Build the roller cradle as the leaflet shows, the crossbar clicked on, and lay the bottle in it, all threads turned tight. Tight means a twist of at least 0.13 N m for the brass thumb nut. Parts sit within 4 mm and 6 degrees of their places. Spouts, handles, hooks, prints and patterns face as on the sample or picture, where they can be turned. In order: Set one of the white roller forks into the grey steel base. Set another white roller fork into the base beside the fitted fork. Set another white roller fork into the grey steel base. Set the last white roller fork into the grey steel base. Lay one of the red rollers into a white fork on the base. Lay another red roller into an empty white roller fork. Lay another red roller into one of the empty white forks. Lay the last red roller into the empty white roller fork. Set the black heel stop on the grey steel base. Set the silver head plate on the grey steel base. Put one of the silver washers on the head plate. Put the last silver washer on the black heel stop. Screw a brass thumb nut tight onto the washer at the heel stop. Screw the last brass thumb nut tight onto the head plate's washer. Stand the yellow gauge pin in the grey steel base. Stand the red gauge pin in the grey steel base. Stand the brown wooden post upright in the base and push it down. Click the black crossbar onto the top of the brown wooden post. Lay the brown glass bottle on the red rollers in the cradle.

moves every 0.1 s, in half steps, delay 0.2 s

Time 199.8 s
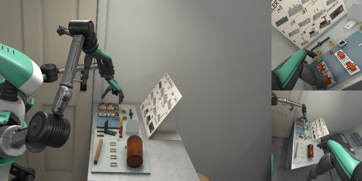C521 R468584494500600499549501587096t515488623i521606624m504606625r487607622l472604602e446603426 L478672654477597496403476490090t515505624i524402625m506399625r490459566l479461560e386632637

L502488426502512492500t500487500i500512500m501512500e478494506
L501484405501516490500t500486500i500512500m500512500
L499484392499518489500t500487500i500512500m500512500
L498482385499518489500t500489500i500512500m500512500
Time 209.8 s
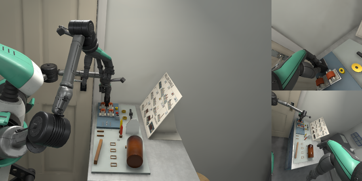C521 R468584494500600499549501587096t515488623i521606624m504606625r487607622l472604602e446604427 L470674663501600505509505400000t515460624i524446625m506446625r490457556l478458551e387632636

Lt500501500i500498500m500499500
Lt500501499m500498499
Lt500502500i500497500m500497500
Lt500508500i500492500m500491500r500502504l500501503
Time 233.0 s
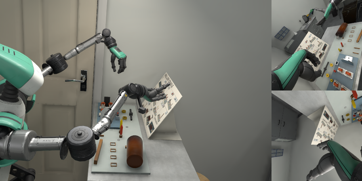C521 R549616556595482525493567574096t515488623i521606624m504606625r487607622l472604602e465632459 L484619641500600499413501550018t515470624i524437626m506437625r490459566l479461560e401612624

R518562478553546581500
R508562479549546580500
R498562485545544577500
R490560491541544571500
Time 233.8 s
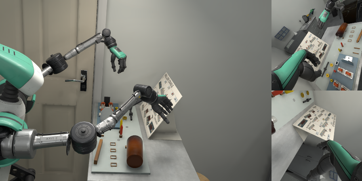C521 R549645548562578490516501599096t515488623i521606624m504606625r487607622l472604602e465635472 L484619641500600499413501550018t515470624i524437626m506437625r490459566l479461560e401612624

R474536503522534549500
R476532506519530545500
R476528506514526539500
R478522504511522534500
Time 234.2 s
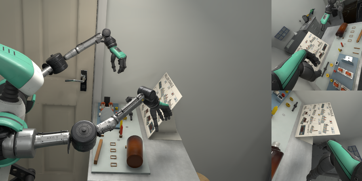C521 R543654550527596493541495591096t515488623i521606624m504606625r487607622l472604602e464636477 L484619641500600499413501550018t515470624i524437626m506437625r490459566l479461560e401612624

R482518503509520529500
R484514504506516522500
R487510503504512516500
R491506502503508511500
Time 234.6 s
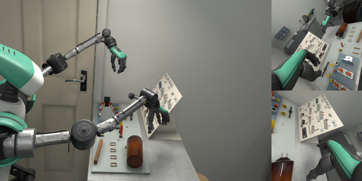C521 R538658551505600498554499584096t515488623i521606624m504606625r487607622l472604602e463636479 L484619641500600499413501550018t515470624i524437626m506437625r490459566l479461560e401612624

hold
hold
hold
hold
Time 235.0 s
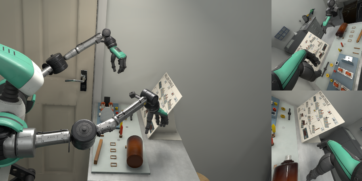C521 R537659551500600500557500582096t515488623i521606624m504606625r487607622l472604602e463637480 L484619641500600499413501550018t515470624i524437626m506437625r490459566l479461560e401612624

hold
Ri499500500m500495500r500499500
Ri497500500m500471496r500482501l500494503
Ri496500500m501447477r501452490l503467506
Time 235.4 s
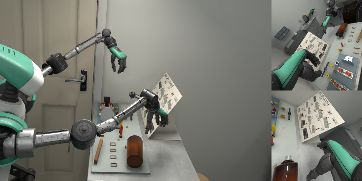C521 R537659551500600500557500582096t515488623i521606624m504605625r488607622l472604602e463637480 L484619641500600499413501550018t515470624i524437626m506437625r490459566l479461560e401612624

Ri495500500m502448460r502438461l507440489
Rm502469456r502457449l507444460
Rr501483460l502471455
Rm500499489r501498484l500496471
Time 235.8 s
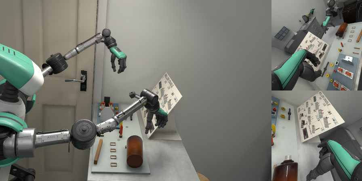C521 R537659551500600500557500582073t515488623i516605624m506546587r489542586l478544591e463637480 L484619641500600499413501550018t515470624i524437626m506437625r490459566l479461560e401612624

Rm500500496l501501492
Rr500500496l501500496
R498500501500502500500t500505502i500489502m500499499
R491504504500504500500t500510501i500484500
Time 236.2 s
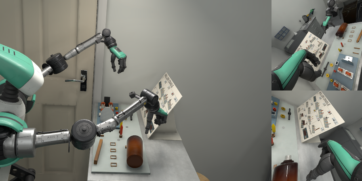C521 R537659551500600500557500582072t515488623i515605624m506544574r490540569l479539562e463637480 L484619641500600499413501550018t515470624i524437626m506437625r490459566l479461560e401612624

R479508507500510500500t500511501i500484496r500500499
R463514513500518500500t500511500i500488489
R447522521500526500500t500510495i501488484e508532463
R433528525502532501500t500511489i501490488
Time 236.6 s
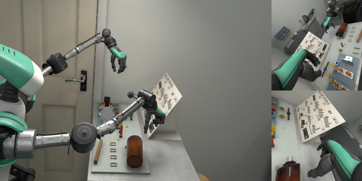C521 R533661553500600500563500578050t515500624i515585620m506543574r490540567l479539560e464641476 L484619641500600499413501550018t515470624i524437626m506437625r490459566l479461560e401612624

R424532529502534501500t500512483i501490493
R421534530500536500500t500510487i501491499
R423532531500538500500t501511493i501495500
R423532531499538502500t501510497i500496500
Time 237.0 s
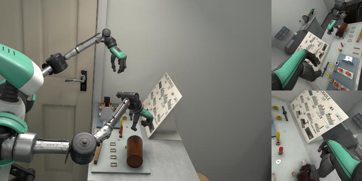C521 R518668559501600500580499560027t516515609i517571608m506543574r490540567l479539560e465647471 L484619641500600499413501550018t515470624i524437626m506437625r490459566l479461560e401612624

R423536531499536502500t500505499i500498499
R426542529500536500500t500506497i501491496m500500498r500501498l500500498
R437548524500530500500t500499500i500499500m500501500r500500499l500500499
R455556519500522500500t501502500m500500501e490520520
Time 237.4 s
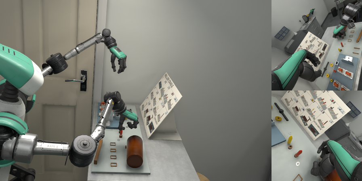C521 R503676566501600500593499537016t516525606i517566607m506543574r490540566l479539559e463652475 L484619641500600499413501550018t515470624i524437626m506437625r490459566l479461560e401612624

R475554510499512502500t501503500i501497500m500500501
R489542503t501512496i502488494m500500497r500500498l501501498
R496526501t500501500i499500500m501500500r500500501l500500501
R500512500500500500500i499506502m500500501l500500501
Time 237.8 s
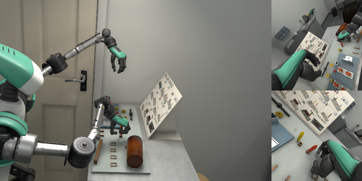C521 R496686568500600500596500527008t517530605i519561605m506543573r490540565l479539558e462656478 L484619641500600499413501550018t515470624i524437626m506437625r490459566l479461560e401612624

hold
Rt500497501
hold
hold
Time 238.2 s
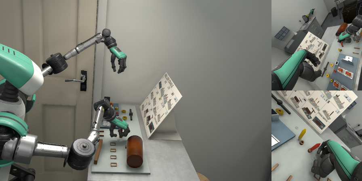C521 R496688569500600500596500527013t517528606i518567607m506543574r490540566l478539559e462657478 L484619641500600499413501550018t515470624i524437626m506437625r490459566l479461560e401612624

R499510498
R499522498500502500500
R501528498
R501522498
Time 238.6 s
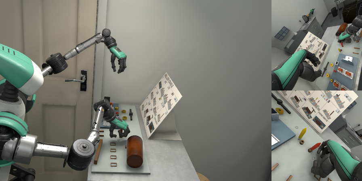C521 R496690568500600500596500526014t517527606i518567607m506543574r490540566l478539559e461658478 L484619641500600499413501550018t515470624i524437626m506437625r490459566l479461560e401612624

R500514500
hold
hold
hold
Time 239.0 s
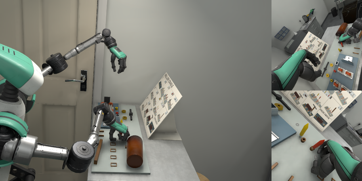C521 R496693568500600500597500526014t517527606i518567607m506543574r490540566l478539559e461660477 L484619641500600499413501550018t515470624i524437626m506437625r490459566l479461560e401612624

Rt500502500i500498501
Rt500505500i500496501
hold
Ri500495500
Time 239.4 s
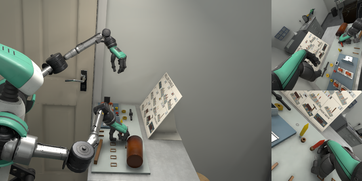C521 R496693568500600500597500526011t517529606i518566608m506543574r490540566l478539559e461660477 L484619641500600499413501550018t515470624i524437626m506437625r490459566l479461560e401612624

Rt500502500i500495500
Ri500495500
Rt500502500i500495500
Rt500502500i500495500
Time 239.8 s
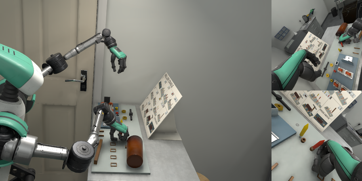C521 R496693568500600500597500526005t517532606i518561608m506543574r490540566l478539559e461660477 L484619641500600499413501550018t515470624i524437626m506437625r490459566l479461560e401612624

Rt500503500i500495500
Rt500503500i500495500
Rt500499499i500499499
Rt501502498i501496498m500500498r500501498l501500499
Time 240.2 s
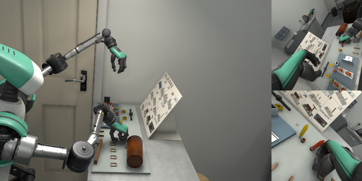C521 R496693568500600500597500526002t517534607i518558609m506543574r490540566l478539559e461660477 L484619641500600499413501550018t515470624i524437626m506437625r490459566l479461560e401612624

Ri501496497m500500497r500500497l501500497
Rt501504498m500500497r500500497
Rm500500497r500500497l501500497
Rm500500497r500500497
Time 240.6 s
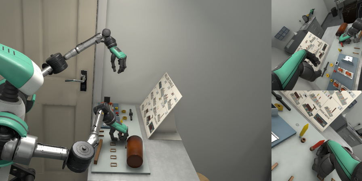C521 R496693568500600500597500526002t518534606i519558608m506543571r490540564l479539557e461660477 L484619641500600499413501550018t515470624i524437626m506437625r490459566l479461560e401612624

Rm500500497r500500497l500500498
R498498499m500500497r500500497l500500498
R498490499
R500474500m500500497r500501498l500501498
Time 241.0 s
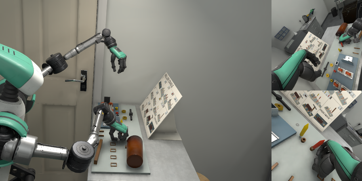C521 R496693568500600500597500526002t518534606i518558608m506543568r490540560l479539554e461660477 L484619641500600499413501550018t515470624i524437626m506437625r490459566l479461560e401612624

R500448500
R497428503500498500500
R492412512500496500500m500501499r500501499l500501499e503456518
R485408525500492500500e501448527
